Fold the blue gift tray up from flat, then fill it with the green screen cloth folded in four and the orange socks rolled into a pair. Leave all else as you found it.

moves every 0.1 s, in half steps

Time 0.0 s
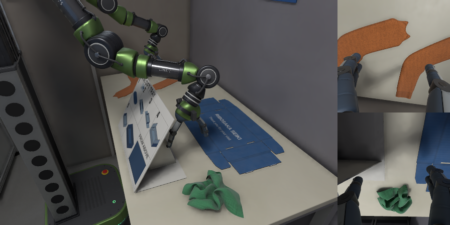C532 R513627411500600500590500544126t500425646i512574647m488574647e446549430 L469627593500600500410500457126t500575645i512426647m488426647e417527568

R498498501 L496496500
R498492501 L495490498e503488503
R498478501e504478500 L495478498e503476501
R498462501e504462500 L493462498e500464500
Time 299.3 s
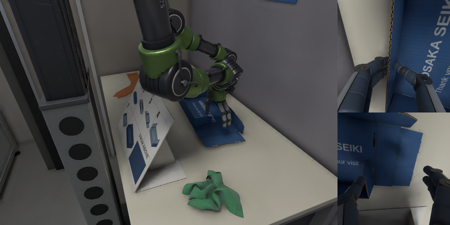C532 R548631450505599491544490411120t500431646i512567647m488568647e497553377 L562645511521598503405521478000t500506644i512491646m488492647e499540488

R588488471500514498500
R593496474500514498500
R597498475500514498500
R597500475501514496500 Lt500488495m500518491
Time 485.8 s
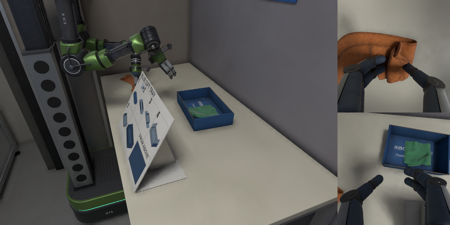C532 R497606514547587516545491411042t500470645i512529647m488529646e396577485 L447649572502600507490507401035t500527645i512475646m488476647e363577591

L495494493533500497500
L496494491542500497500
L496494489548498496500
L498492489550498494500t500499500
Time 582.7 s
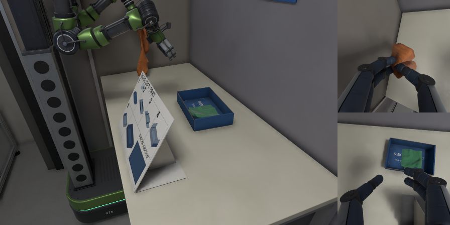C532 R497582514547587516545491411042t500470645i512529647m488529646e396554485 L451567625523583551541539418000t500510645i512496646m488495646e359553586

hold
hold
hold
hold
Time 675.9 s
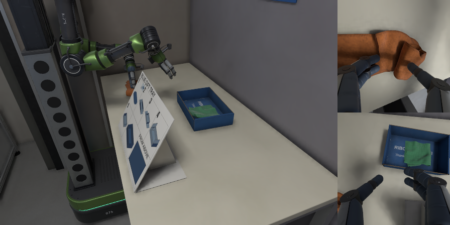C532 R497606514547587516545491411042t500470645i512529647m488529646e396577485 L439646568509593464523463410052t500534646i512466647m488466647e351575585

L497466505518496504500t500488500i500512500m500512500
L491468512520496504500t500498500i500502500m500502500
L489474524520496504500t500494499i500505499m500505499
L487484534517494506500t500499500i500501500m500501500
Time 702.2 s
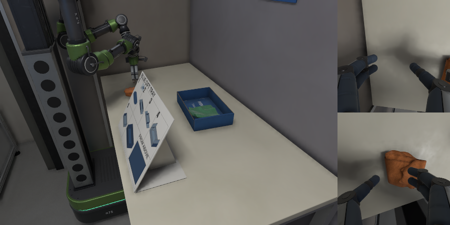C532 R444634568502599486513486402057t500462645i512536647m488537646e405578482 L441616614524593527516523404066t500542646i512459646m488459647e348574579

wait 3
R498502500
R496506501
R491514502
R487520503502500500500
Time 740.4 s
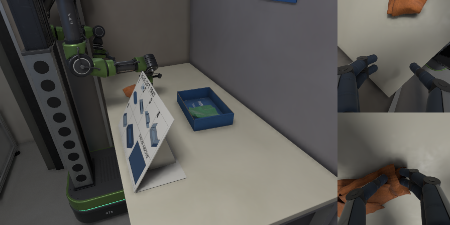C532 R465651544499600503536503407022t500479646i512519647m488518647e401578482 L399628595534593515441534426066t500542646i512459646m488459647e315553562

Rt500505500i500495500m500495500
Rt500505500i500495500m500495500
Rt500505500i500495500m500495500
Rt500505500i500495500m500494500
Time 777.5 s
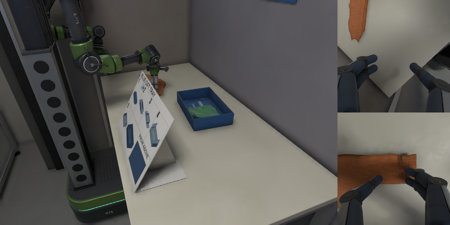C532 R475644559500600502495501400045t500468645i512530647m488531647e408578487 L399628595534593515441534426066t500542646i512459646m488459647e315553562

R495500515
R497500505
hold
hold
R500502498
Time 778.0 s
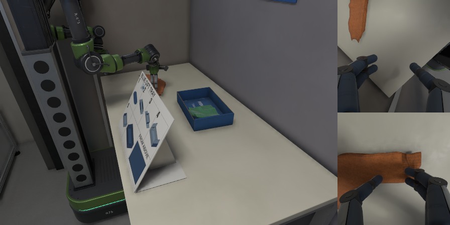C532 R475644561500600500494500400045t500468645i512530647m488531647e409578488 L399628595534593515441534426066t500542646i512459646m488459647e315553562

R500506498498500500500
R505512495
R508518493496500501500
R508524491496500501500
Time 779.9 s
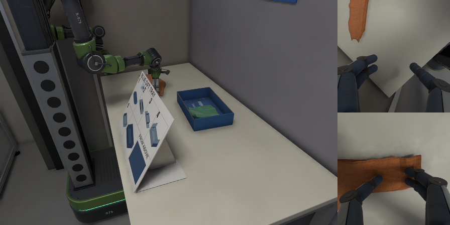C532 R477650560500600496494496400045t500468645i512530647m488530646e411578489 L399628595534593515441534426066t500542646i512459646m488459647e315553562

R500504500
R500502500m500500501
hold
hold
Ri500501501
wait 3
Rt500505500i500495500m500495500
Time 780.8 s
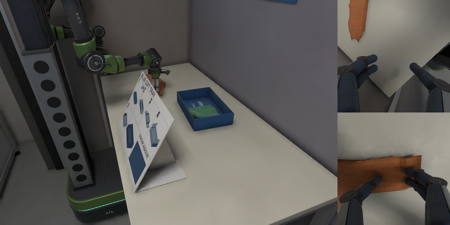C532 R477650560500600496494496400044t500468645i512530647m488530647e411577490 L399628595534593515441534426066t500542646i512459646m488459647e315553562

hold
R500502500t500505500i500495500m500495500
Rt500505500i500495500m500495500
Rt500505500i500495500m500495500
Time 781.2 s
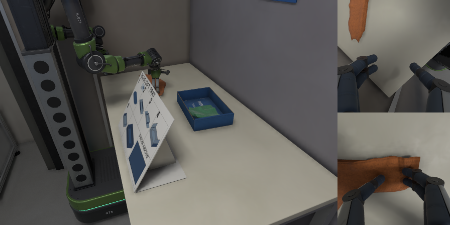C532 R477650560500600496494496400034t500474645i512524647m488525647e411577490 L399628595534593515441534426066t500542646i512459646m488459647e315553562

Rt500505500i500495500m500495500
Rt500505500i500495500m500495500
Rt500505500i500495500m500495500
Rt500505500i500495500m500495500
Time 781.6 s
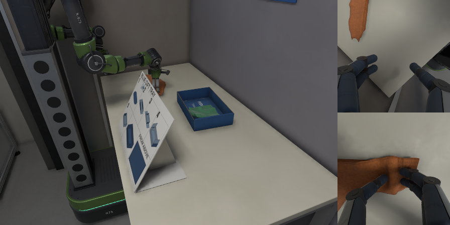C532 R477650560500600496494496400023t500480645i512519647m488520646e411577490 L399628595534593515441534426066t500542646i512459646m488459647e315553562

Rt500505500i500495500m500495500
Rt500505500i500495500m500496500
R498502500t500505500i500495500m500496500
Rt500505500i500495500m500496500
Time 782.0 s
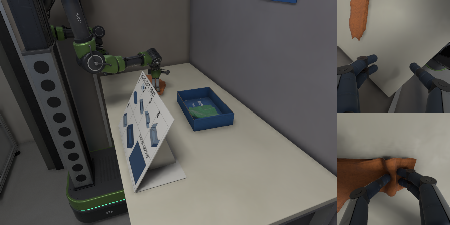C532 R477650560500600496494496400012t500485646i512514647m488515646e411577490 L399628595534593515441534426066t500542646i512459646m488459647e315553562

Rt500505500i500495500m500496500
Rt500506500i500495500m500496500
Rt500506500i500495500m500496501
Rt500507499i500494499m500496500
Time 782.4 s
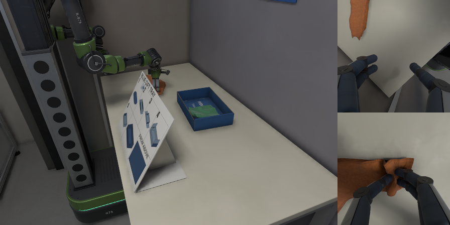C532 R477650560500600496494496400005t500489646i512510647m488512647e411577490 L399628595534593515441534426066t500542646i512459646m488459647e315553562

Rt500507499i500493499m500495500
R500502498t500502499i500493499m500494500
Ri500498499
Rt500508496i500494497m500495498
R498502500t500517492i500488494m500490495
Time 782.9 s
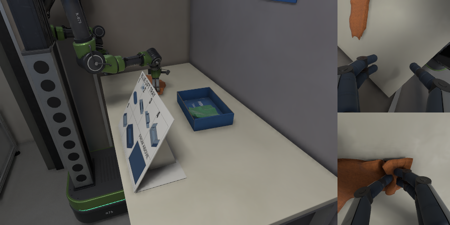C532 R477650560500600496494496400002t500489647i512508647m488509648e411577490 L399628595534593515441534426066t500542646i512459646m488459647e315553562

Rt500524488i500482492m500485492
Rt500525487i500481491m500483492
Rm500484492
R500502500
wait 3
R498504498
hold
hold
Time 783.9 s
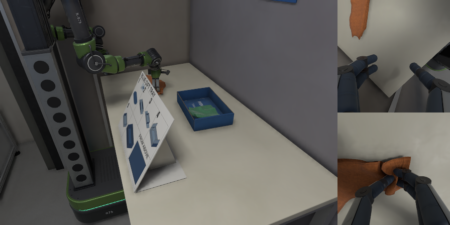C532 R477650560500600496494496400000t500493646i512507647m488509646e411577490 L399628595534593515441534426066t500542646i512459646m488459647e315553562

R500502500
hold
hold
R498504500
hold
hold
hold
R500502498
hold
hold
hold
R498504500
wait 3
R500498500504500501500
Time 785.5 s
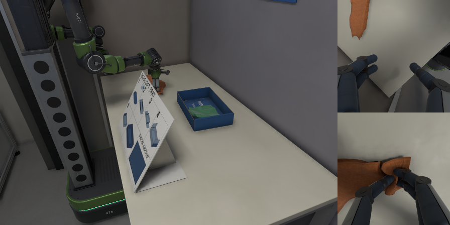C532 R477650560500600496494496400000t500493646i512507647m488509646e411577490 L399628595534593515441534426066t500542646i512459646m488459647e315553562

R500496500506500499500
R500488498515500499500
R498480498519502498500
R498472498525502499500
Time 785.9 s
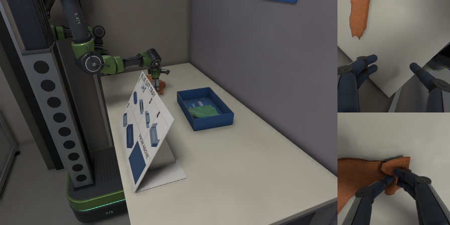C532 R477649560500600503494503400000t500493646i512507647m488509646e410578488 L399628595534593515441534426066t500542646i512459646m488459647e315553562

R498468500527500498500
R500468500529500498500
R500468500529500498500
R500468500529500498500
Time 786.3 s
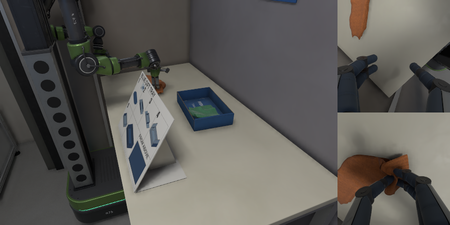C532 R476644560501598518494518402000t500493646i512507647m488509646e405578485 L399628595534593515441534426066t500542646i512459646m488459647e315553562

R500470500527500498500
R500474500523500499500
R498482500516500499500
R500488500
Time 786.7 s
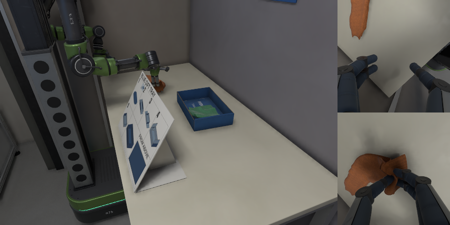C532 R476640560502595530494530405000t500493646i512507647m488509646e402578483 L399628595534593515441534426066t500542646i512459646m488459647e315553562

hold
hold
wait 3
R498500500504500499500
R500502502510500500500
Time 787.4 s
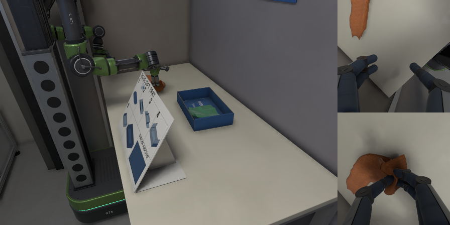C532 R477639561502595531494531405000t500493646i512507647m488509646e402578483 L399628595534593515441534426066t500542646i512459646m488459647e315553562

R499506504521500498500
R500508508529500498500
R498510510535500497500
R500510510539500498500
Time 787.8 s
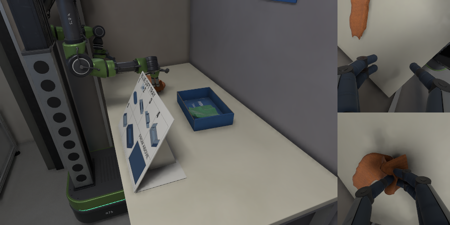C532 R477640562502590543495543410000t500493646i512507647m488509646e400578482 L399628595534593515441534426066t500542646i512459646m488459647e315553562

R500510510541500499500
R502510511542502497500
R501510513542502497500
R501510513542502497500
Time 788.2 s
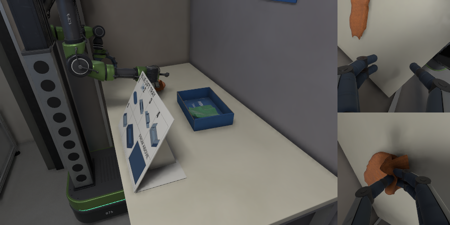C532 R477642564503580559495559420000t500493646i512507647m488508646e401578483 L399628595534593515441534426066t500542646i512459646m488459647e315553562

R501510513541500499500
R502512511539500498500
R501514506531500498500
R502518500523502499500
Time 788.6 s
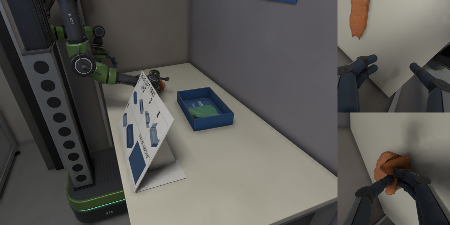C532 R477643566504564577496577436000t500493646i512507647m488508646e405578485 L399628595534593515441534426066t500542646i512459646m488459647e315553562

R499522496515502499500
R500522492511500498500
R498520489
R499518485
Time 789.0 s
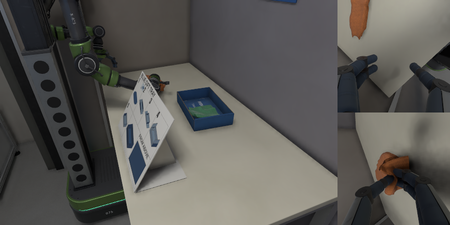C532 R477646565505558581496581442000t500493646i512507647m488508646e408578486 L399628595534593515441534426066t500542646i512459646m488459647e315553562

R498514483498500500500
R498510479494500501500
R497506477492500500500
R497504477492500500500
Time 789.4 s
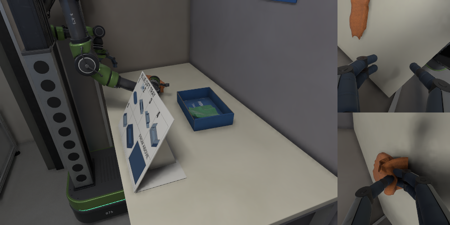C532 R477648563505560580496580440000t500493646i512507647m488508646e407578486 L399628595534593515441534426066t500542646i512459646m488459647e315553562

R498504479492500500500
R497504485
hold
R499500496
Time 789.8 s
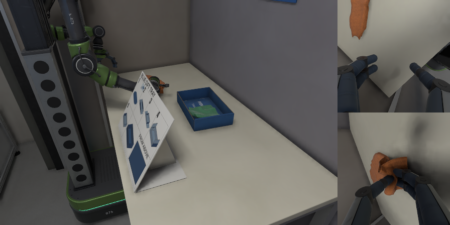C532 R476649560505563578496578437000t500493646i512507647m488508646e406578485 L399628595534593515441534426066t500542646i512459646m488459647e315553562

hold
hold
hold
R500500500
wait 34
R498498498496500501500
R499496496489500502500
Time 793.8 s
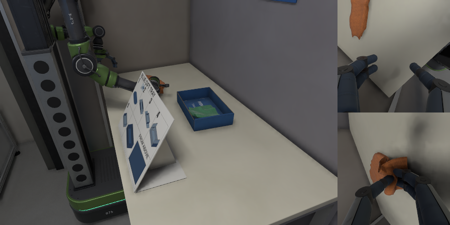C532 R476649560505563578496578437000t500493646i512507647m488508646e406578485 L399628595534593515441534426066t500542646i512459646m488459647e315553562

R500490492479500502500
R498486489471500502500
R499482487465500501500
R497482485463500502500
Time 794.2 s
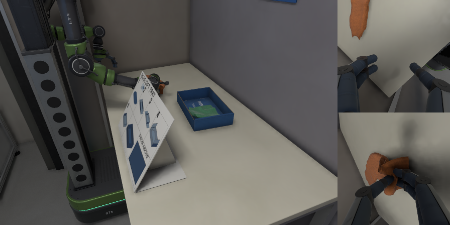C532 R476648558504573569495569427000t500493646i512507647m488508646e401578484 L399628595534593515441534426066t500542646i512459646m488459647e315553562

R499484484463500502500
R498486481465500503500
R500490480467502501500
R496494479469500502500
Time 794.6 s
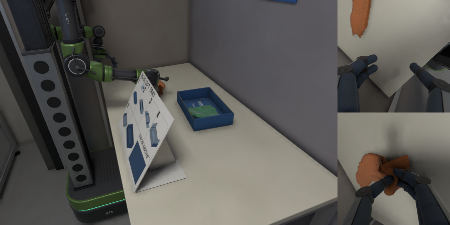C532 R476646555503585553495553416000t500493646i512507647m488508646e398577482 L399628595534593515441534426066t500542646i512459646m488459647e315553562

R497498477469500502500
R497498477469500502500
R496500479469500502500
R496500479469500502500
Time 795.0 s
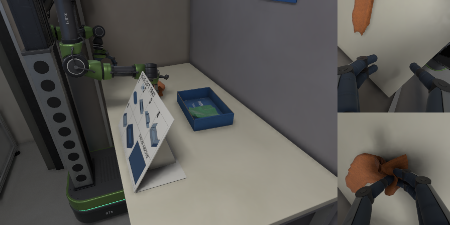C532 R476646552502591540494541409000t500493646i512507647m488508646e397577481 L399628595534593515441534426066t500542646i512459646m488459647e315553562

R496500479469500502500
R496500479469500502500
R499502477473500502500
R496506479477500501500
